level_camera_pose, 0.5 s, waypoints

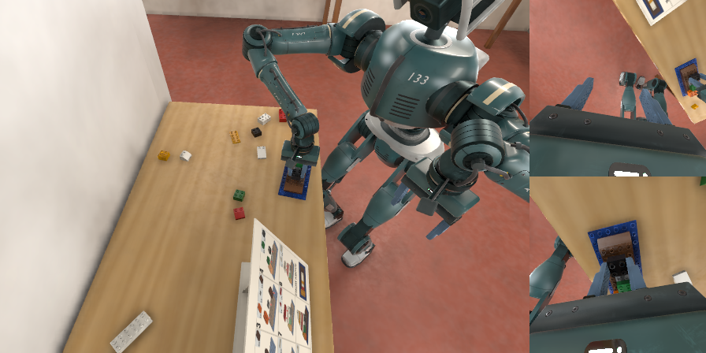R 118 749 594, -1 100 0, -97 -1 23, 30. L 316 511 295, -1 100 0, -54 -1 84, 82. Base. Camera 815, 1 79 61, 100 -2 0
R530687399499600500403499523030 L579628324499600500446499584082 B500500500

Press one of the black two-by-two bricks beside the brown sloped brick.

R529689399500600500403500523000
